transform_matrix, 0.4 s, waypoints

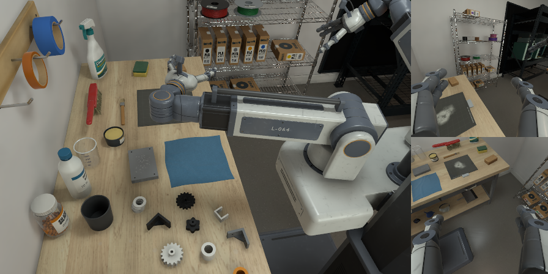R 516 6 316, 28 62 -73, 91 -41 0, 126, tips 0 -75 146, 12 74 147, -12 74 147. L 388 511 319, 88 -47 -8, -47 -88 -3, 116, tips 0 67 146, 12 -66 147, -12 -66 147. Camera -424 639 817, 69 -15 -70, -18 -98 4
right matrix: 0.299 0.911 0.284 0.516 0.668 -0.412 0.619 0.006 0.681 0.004 -0.732 0.316; gripper: 0.126; thumb: 0.000 -0.075 0.146; index: 0.012 0.074 0.147; middle: -0.012 0.074 0.147
left matrix: 0.059 -0.470 0.881 0.388 -0.061 -0.882 -0.467 0.511 0.996 -0.026 -0.081 0.319; gripper: 0.116; thumb: 0.000 0.067 0.146; index: 0.012 -0.066 0.147; middle: -0.012 -0.066 0.147

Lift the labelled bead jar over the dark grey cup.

right matrix: 0.299 0.911 0.284 0.516 0.668 -0.412 0.620 0.006 0.682 0.005 -0.732 0.316
left matrix: 0.191 -0.117 0.975 0.345 0.035 -0.991 -0.126 0.590 0.981 0.058 -0.186 0.287; gripper: 0.091; thumb: 0.000 0.056 0.146; index: 0.012 -0.052 0.147; middle: -0.012 -0.052 0.147
